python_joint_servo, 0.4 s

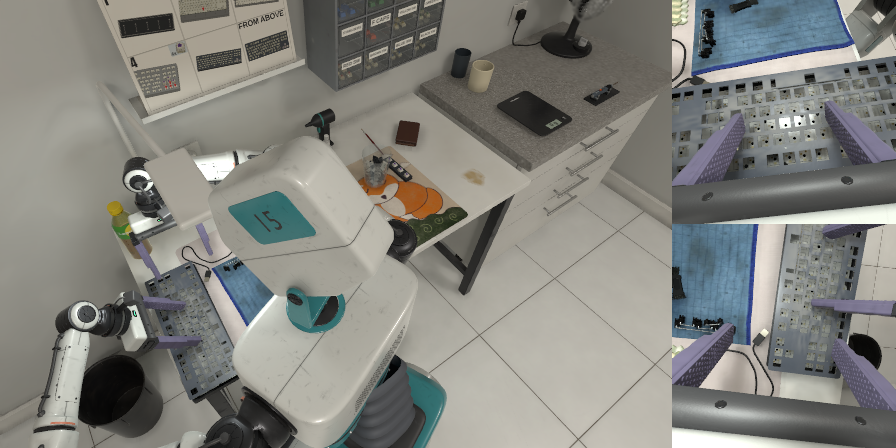R joints 102 5 -90 55 -67 101 -103, 499 -6 123, -22 10 -97, 41 91 0, 123. L joints 75 47 -74 97 117 -79 -67, 414 92 43, -27 -59 -76, -91 41 1, 100. Torso joints 195. Base. Camera -165 268 1021, 36 -51 -78, -82 -57 -1
right.servo_j([1.777, 0.089, -1.566, 0.968, -1.176, 1.766, -1.794])
right.gripper.move(0.123)
left.servo_j([1.310, 0.818, -1.299, 1.694, 2.047, -1.385, -1.173])
left.gripper.move(0.100)
torso.move(0.195)
base.move(0.000, 0.000, 0.000)

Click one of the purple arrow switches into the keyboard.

right.servo_j([1.776, 0.090, -1.566, 0.970, -1.176, 1.765, -1.793])
left.servo_j([1.284, 0.816, -1.305, 1.698, 2.032, -1.364, -1.184])
left.gripper.move(0.090)
